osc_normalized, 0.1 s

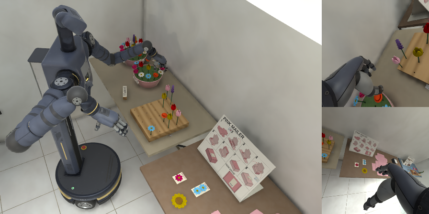R 329 -460 496, 0 0 -100, 100 0 0, 96, tips 15 -12 123, 21 106 124, 4 106 125, -13 107 122, -28 104 102. L 552 357 213, 0 5 -100, -100 0 0, 33, tips 15 -13 124, 15 -80 126, 6 -44 74, -10 -40 66, -21 -39 60. Base. Camera 486 -1147 1321, 4 71 -70, 100 0 7

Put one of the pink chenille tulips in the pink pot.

[0.000, 0.000, 0.000, 0.000, 0.000, 0.000, -1.00, 0.000, 0.000, 0.000, 0.000, 0.000, 0.000, 0.000, 0.000, 0.000, 0.000, 0.000, 0.000, 0.000, 0.000, 0.000, 0.083, -0.107, -0.031, -0.018, 0.007, 0.001, 0.30, 0.000, 0.000, 0.000, 0.000, 0.000, 0.000, 0.000, 0.000, 0.000, 0.000, 0.000, 0.000, 0.000, 0.000, 0.000, 0.000, 0.000, 0.000]
